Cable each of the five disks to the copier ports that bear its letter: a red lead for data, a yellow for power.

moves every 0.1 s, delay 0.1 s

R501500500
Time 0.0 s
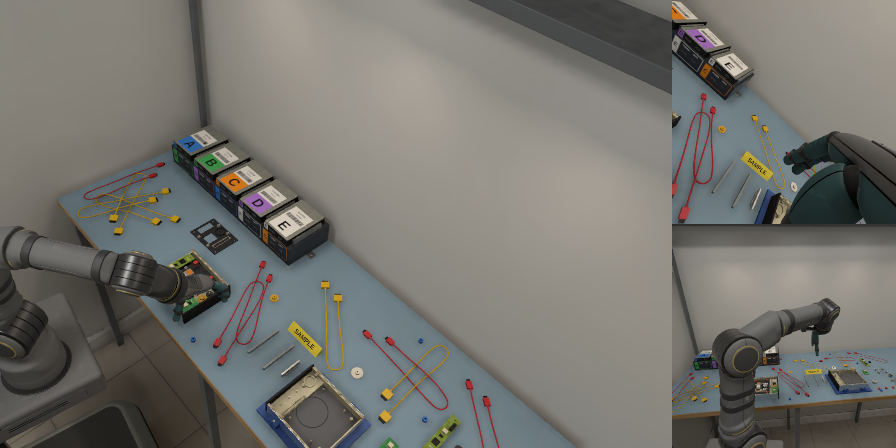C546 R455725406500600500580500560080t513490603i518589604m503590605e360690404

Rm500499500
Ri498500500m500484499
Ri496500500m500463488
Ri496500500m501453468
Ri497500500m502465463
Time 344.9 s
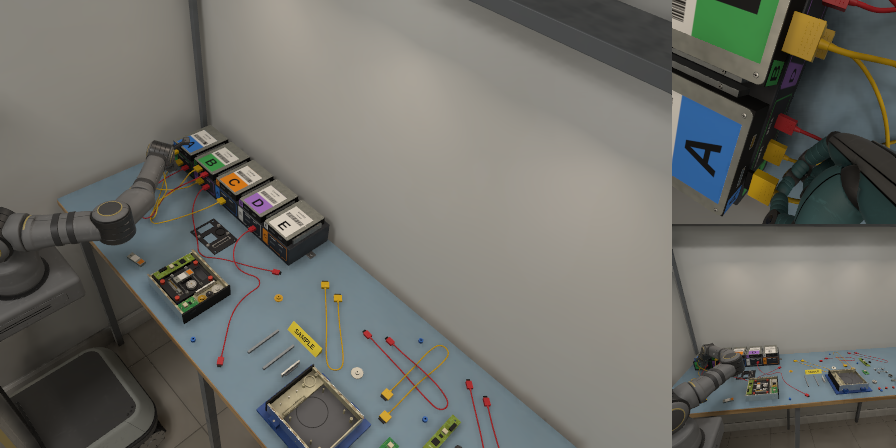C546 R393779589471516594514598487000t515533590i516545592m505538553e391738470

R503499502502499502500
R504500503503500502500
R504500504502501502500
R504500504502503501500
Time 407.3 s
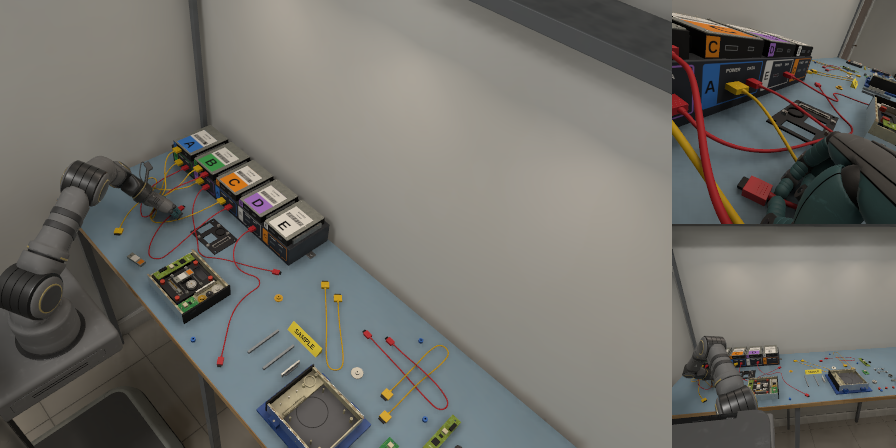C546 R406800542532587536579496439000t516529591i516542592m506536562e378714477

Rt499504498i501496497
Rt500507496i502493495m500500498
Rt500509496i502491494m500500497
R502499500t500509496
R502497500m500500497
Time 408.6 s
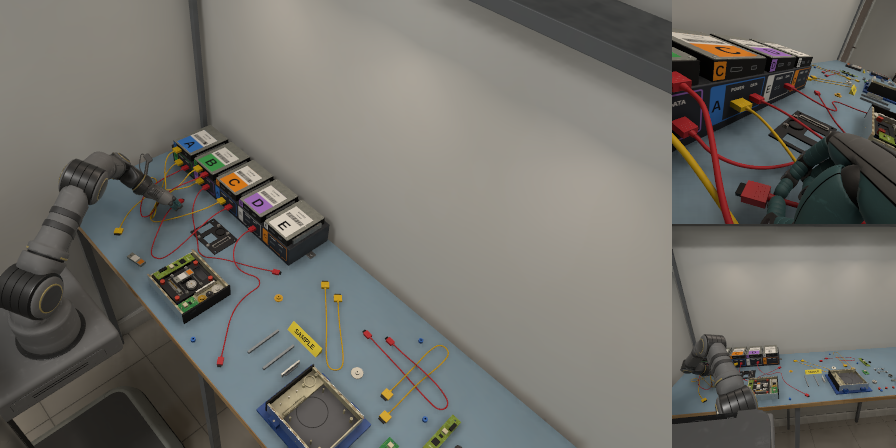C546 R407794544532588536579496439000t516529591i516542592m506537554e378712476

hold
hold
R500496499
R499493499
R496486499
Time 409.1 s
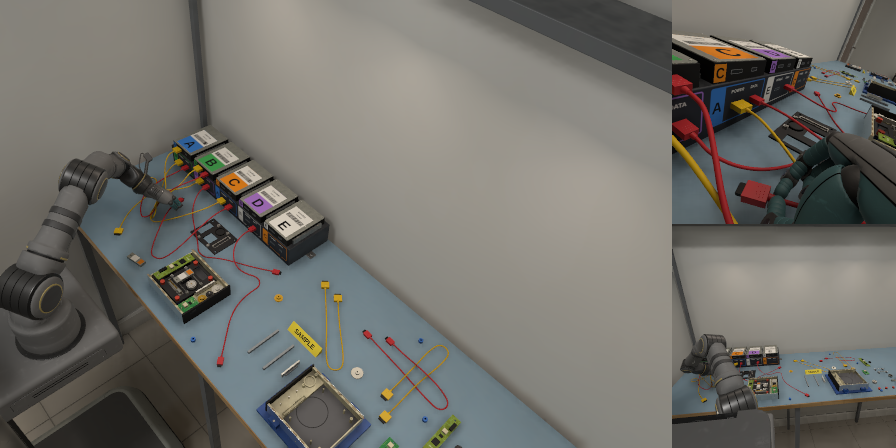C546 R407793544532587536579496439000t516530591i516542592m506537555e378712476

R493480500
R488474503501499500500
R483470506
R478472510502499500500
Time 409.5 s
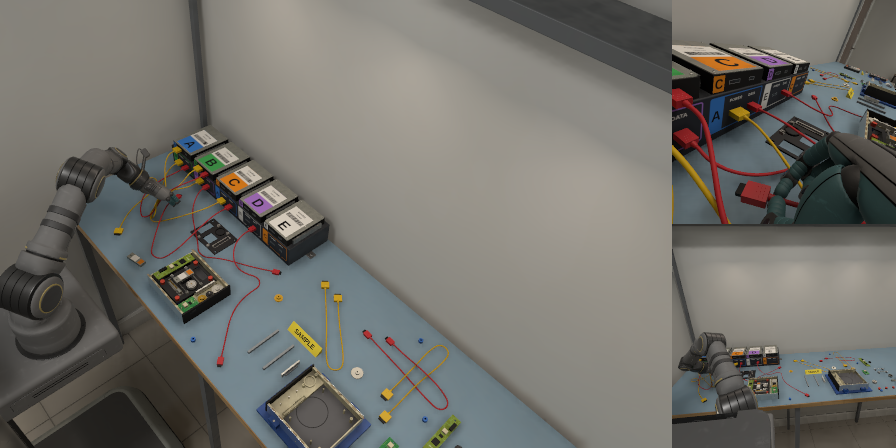C546 R405788545532587536579496439000t516530591i516542592m506537555e377710475

R475475514502500500500
R476480516502500499500
R478485515
R483490512
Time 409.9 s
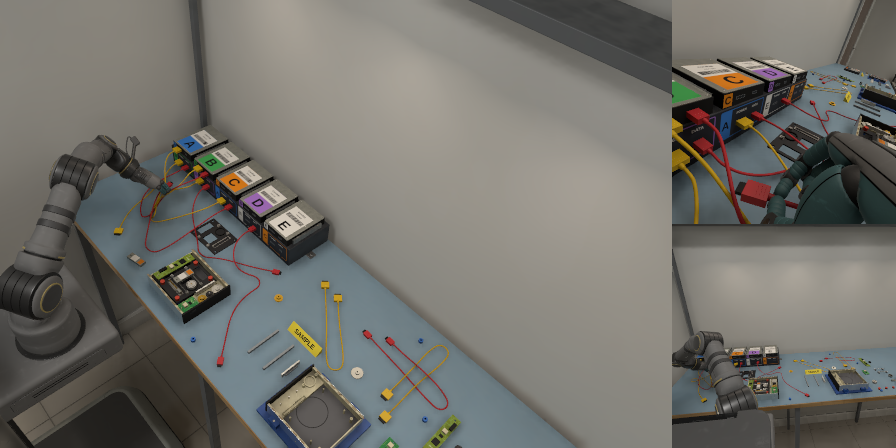C546 R398781548532587538580497440000t516530591i516542592m506537555e373708475

R488493508501500500500
R494496505
hold
hold
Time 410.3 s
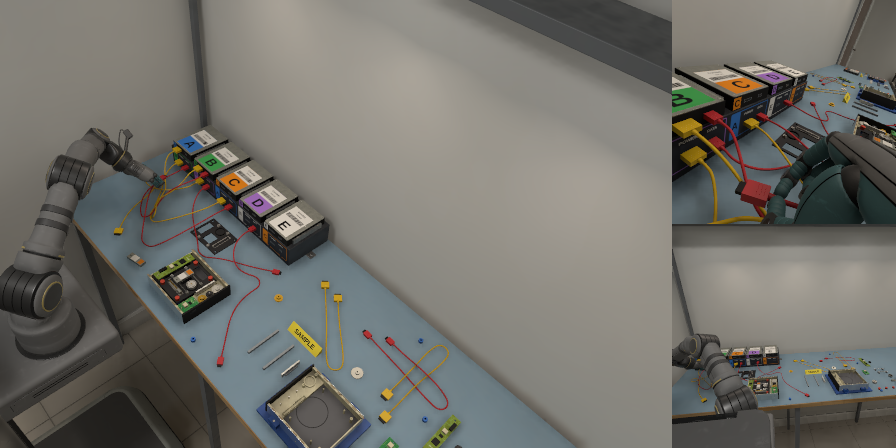C546 R393778552533586539580497440000t516530591i516542592m506537555e371710476

hold
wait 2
R502499498 B500501500
R503499497 B500503500
R504499496 B500504500
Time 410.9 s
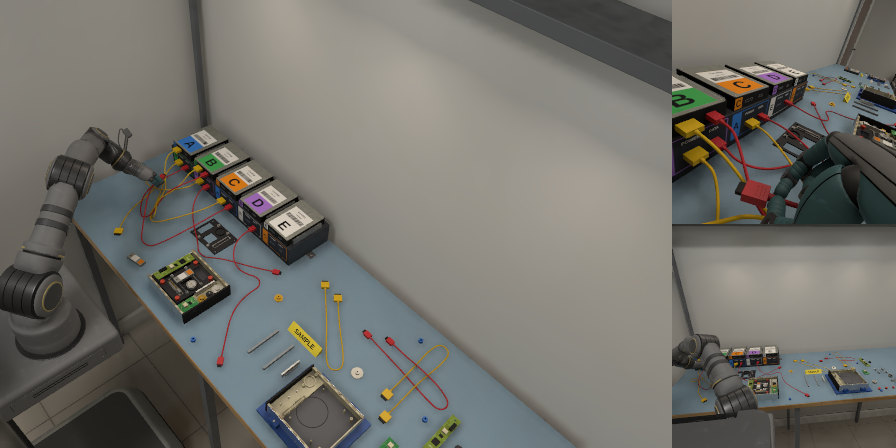C546 R393778552533586539580497440000t516530591i516542592m506537555e371710477

R504500495 B500505500
R505500494 B501506500
R507500492 B501508500
R508500492 B501509500
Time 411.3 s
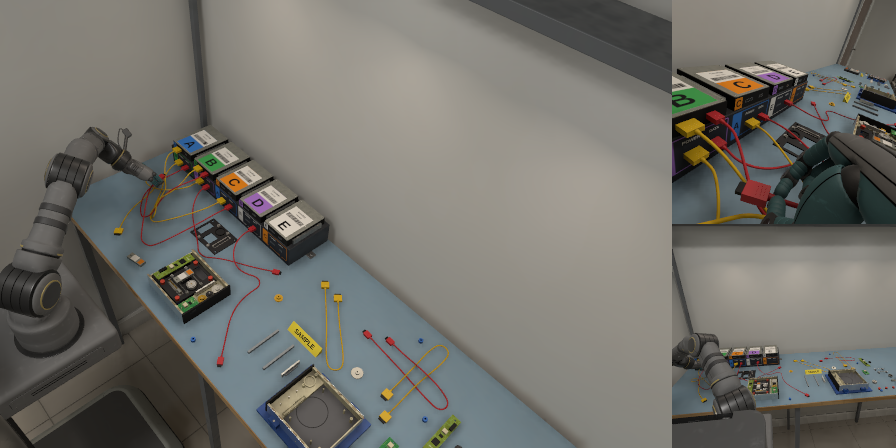C546 R393778552533586539580497440000t516530591i516542592m506537555e370709477

R509499490 B500510500
R510499489 B500511500
R511499488e502489492 B501512500
R512499487 B501513500
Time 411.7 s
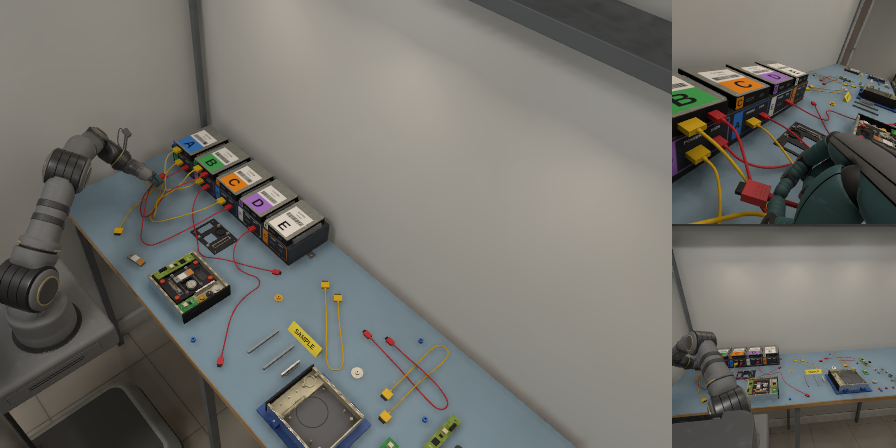C546 R392778552533586539580497440000t516530591i516542592m506537555e369707478

R513500487 B501513500
R514499485 B501514499
R514499484 B501515499
R515499484 B501516500
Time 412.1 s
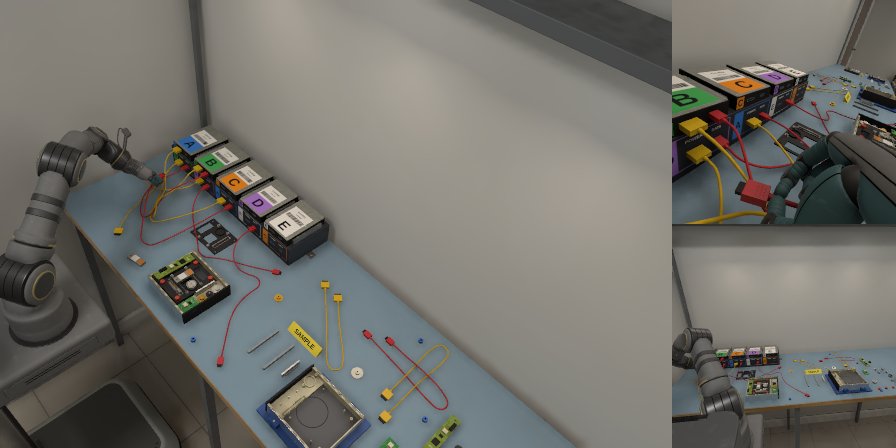C546 R392778553533586539580497440000t516530591i516542592m506537555e367703480

R515500483 B501517500
R516499482 B501518500
R516500482 B501518500
R516500482 B501518500
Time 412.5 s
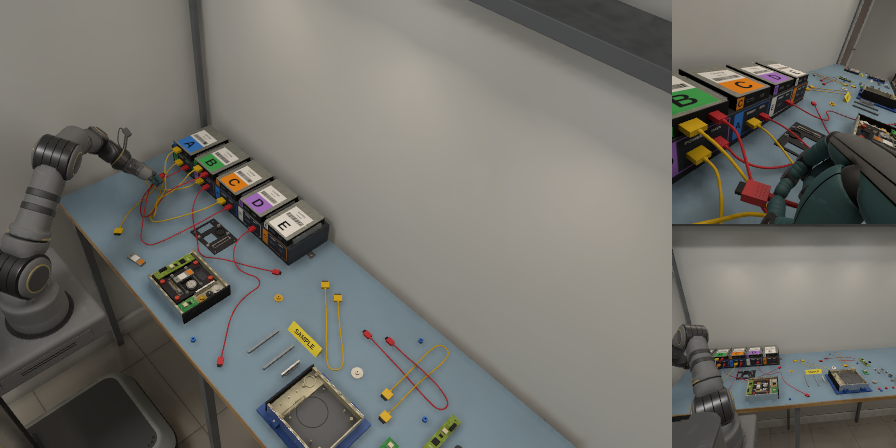C546 R392778553533586539580497440000t516530591i516542592m506537555e364700482

R517500481 B501518500
R518499481 B501518500
R517499481 B501518500
R517499481 B501519500
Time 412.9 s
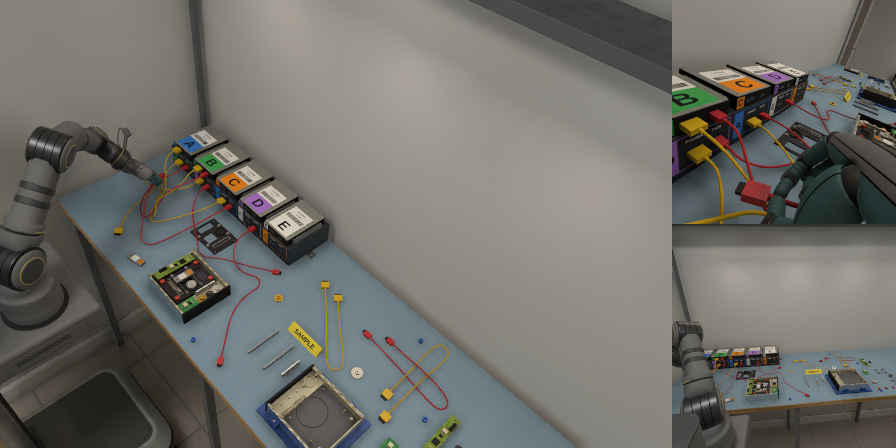C546 R392778553533586539580497440000t516530591i516542592m506537555e361696484

R517499481 B501519499
R517500481 B501519499
R517500481 B501518500
R517500481 B501517500
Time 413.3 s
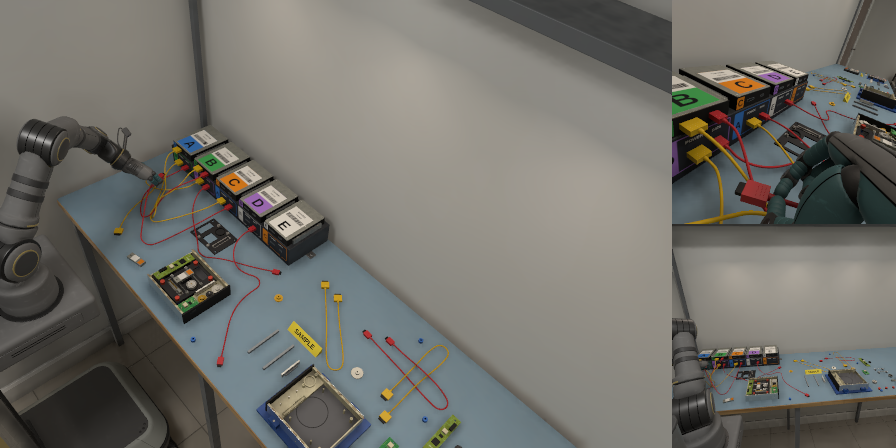C546 R392778553533586539580497440000t516530591i516542592m506537555e357693485

R516499482 B501517500
R516499483 B501517500
R515499484 B501516500
R514500484 B501515500
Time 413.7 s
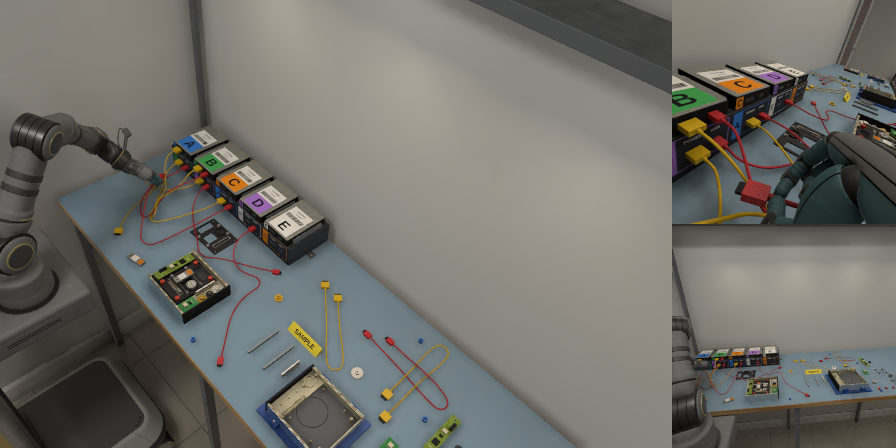C546 R392778553533586539580497440000t516530591i516542592m506537555e353691487

R514500484 B501514500
R514500485 B501514500
R512500487 B501513500
R512499488 B501512500
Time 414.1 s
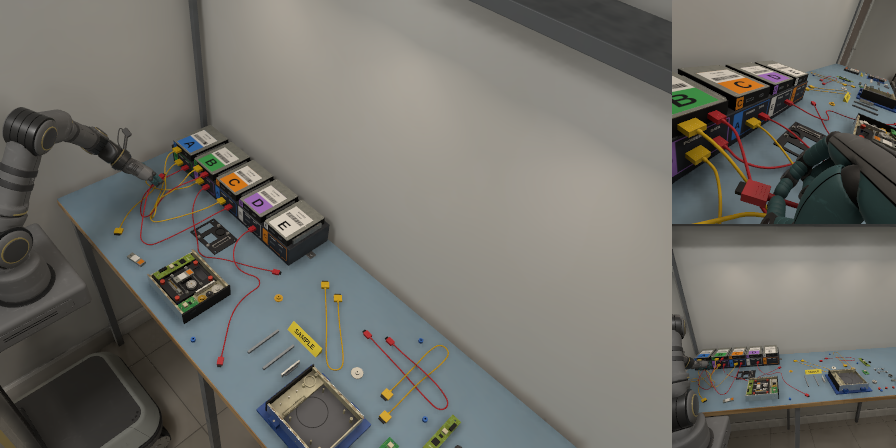C546 R393778552533586539580497440000t516530591i516542592m506537555e350688489

R511499489 B501511500
R510499489 B501510499
R509500490 B500508499
R507500492 B500507500
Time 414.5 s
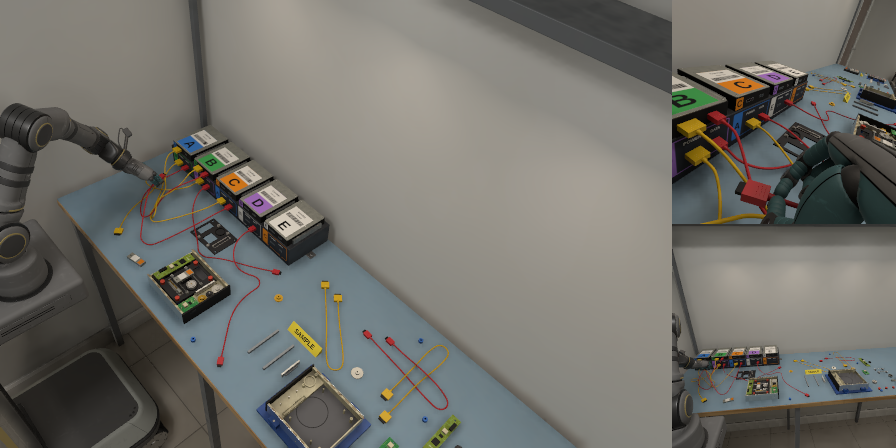C546 R393778553533586539580497440000t516530591i516542592m506537555e348688490

R507500492 B500506500
R505499494 B501505500
R505500496 B500503500
B500502500
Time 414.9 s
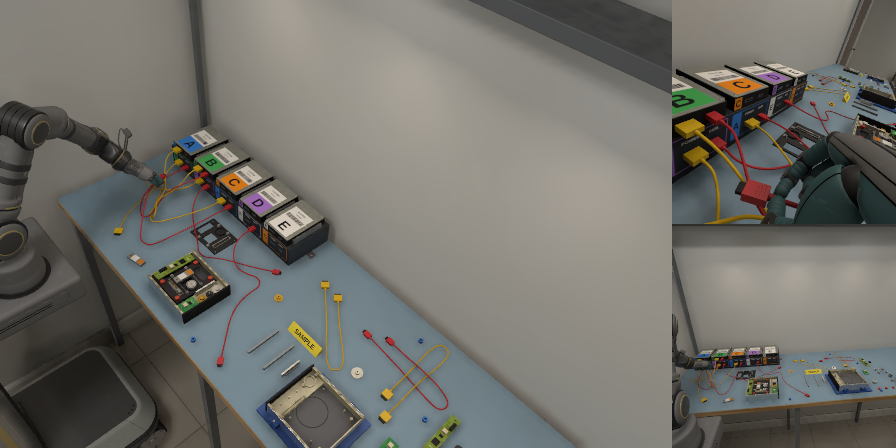C546 R393778552533586539580497439000t516530591i516542592m506537555e346687491

R502500497
hold
hold
hold
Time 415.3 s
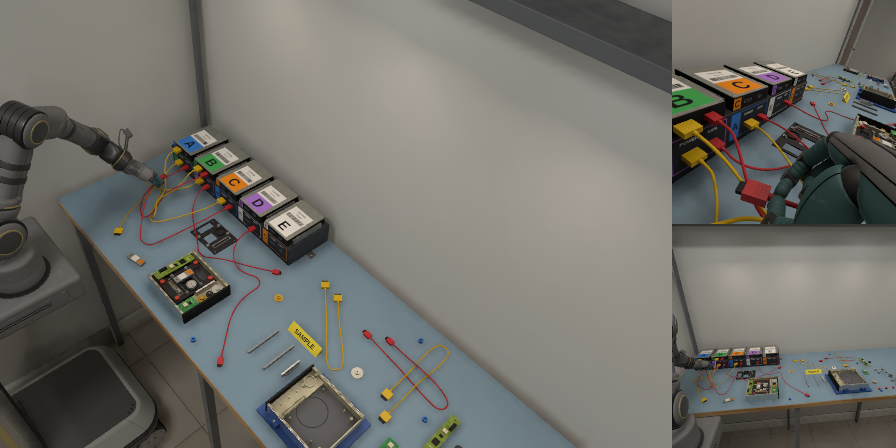C546 R393778552533586539580497439000t516530591i516542592m506537555e346687491

hold
R500500504
R500500511501500500500
R500500523503499500500
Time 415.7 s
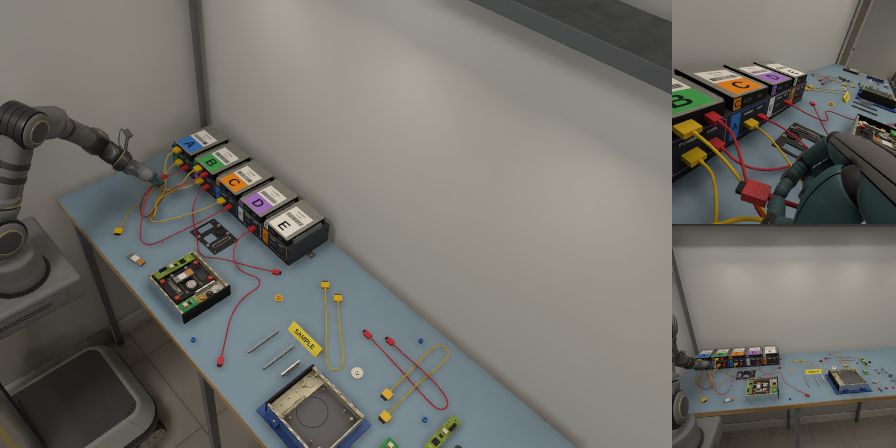C546 R393778552533586539580497439000t516530591i516542592m506537555e346687491

R500501534504499500500
R502502544505499500500
R506504549505499500500
R510505547t500505498i501495497
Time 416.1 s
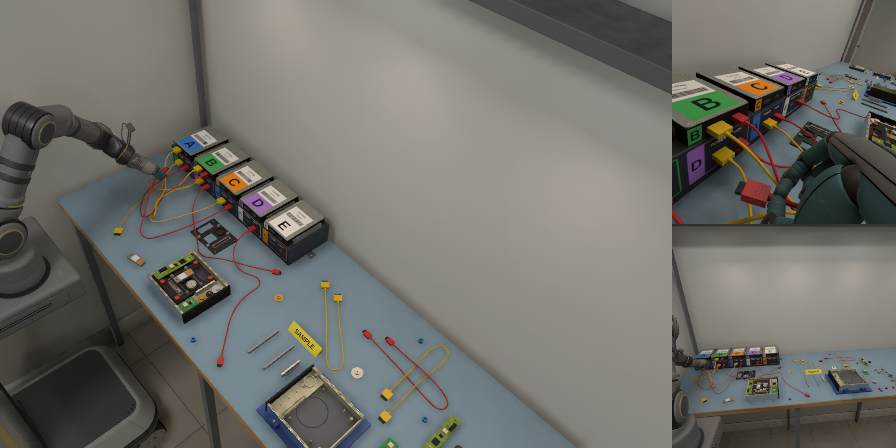C546 R393778562533585542580499440000t516530591i516542592m506537555e347690495

R514505541503499499500t500506497i501494496m500500499
R514504529t500507497i501493495
R512503519t499508497
R508501510t500508496i501492494m500500499
